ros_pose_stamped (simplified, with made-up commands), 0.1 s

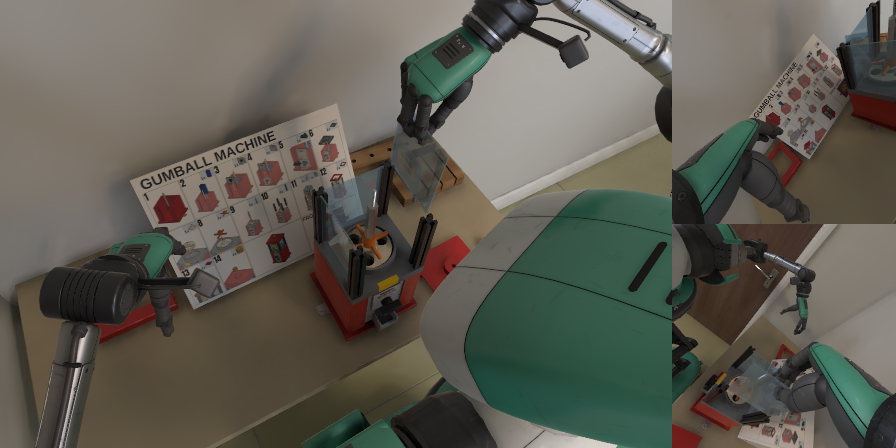R 403 -90 451, 7 8 -99, 1 100 8, 0, tips 15 39 124, 24 52 125, 7 51 126, -10 43 56, -22 42 51. L 431 300 316, 0 0 -100, -91 42 0, 96, tips 15 16 121, 21 -108 123, 4 -110 123, -13 -111 119, -28 -108 100. Base. Camera 58 255 925, 48 -29 -83, -50 -86 1
right_pose: {position: {x: 0.4028, y: -0.0901, z: 0.4514}, orientation: {x: 0.007, y: 0.999, z: 0.040, w: 0.032}}
right_gripper: {position: 0.0000}
right_thumb: {thumb_x: 0.0153, thumb_y: 0.0387, thumb_z: 0.1240}
right_index: {index_x: 0.0240, index_y: 0.0521, index_z: 0.1252}
right_middle: {middle_x: 0.0066, middle_y: 0.0512, middle_z: 0.1255}
right_ring: {ring_x: -0.0099, ring_y: 0.0426, ring_z: 0.0560}
right_little: {little_x: -0.0219, little_y: 0.0418, little_z: 0.0513}
left_pose: {position: {x: 0.4310, y: 0.2999, z: 0.3164}, orientation: {x: -0.536, y: 0.844, z: 0.001, w: 0.003}}
left_gripper: {position: 0.0960}
left_thumb: {thumb_x: 0.0152, thumb_y: 0.0159, thumb_z: 0.1211}
left_index: {index_x: 0.0213, index_y: -0.1080, index_z: 0.1233}
left_middle: {middle_x: 0.0041, middle_y: -0.1102, middle_z: 0.1235}
left_ring: {ring_x: -0.0128, ring_y: -0.1110, ring_z: 0.1195}
left_little: {little_x: -0.0283, little_y: -0.1084, little_z: 0.0995}
base: {forward: 0.0000, left: 0.0000, turn_left: 0.000}

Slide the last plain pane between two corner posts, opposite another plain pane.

right_pose: {position: {x: 0.4029, y: -0.0890, z: 0.4500}, orientation: {x: 0.003, y: 0.999, z: 0.041, w: 0.032}}
right_gripper: {position: 0.0001}
right_thumb: {thumb_x: 0.0164, thumb_y: 0.0545, thumb_z: 0.1181}
right_index: {index_x: 0.0222, index_y: 0.0454, index_z: 0.1226}
right_middle: {middle_x: 0.0056, middle_y: 0.0425, middle_z: 0.1211}
right_ring: {ring_x: -0.0100, ring_y: 0.0429, ring_z: 0.0559}
right_little: {little_x: -0.0215, little_y: 0.0418, little_z: 0.0512}
left_pose: {position: {x: 0.4309, y: 0.3002, z: 0.3162}, orientation: {x: -0.536, y: 0.844, z: 0.001, w: 0.003}}
left_thumb: {thumb_x: 0.0156, thumb_y: 0.0161, thumb_z: 0.1210}
left_index: {index_x: 0.0216, index_y: -0.1120, index_z: 0.1207}
left_middle: {middle_x: 0.0042, middle_y: -0.1104, middle_z: 0.1235}
left_ring: {ring_x: -0.0127, ring_y: -0.1111, ring_z: 0.1194}
left_little: {little_x: -0.0283, little_y: -0.1085, little_z: 0.0994}
base: {forward: 0.0002, left: -0.0001, turn_left: 0.000}
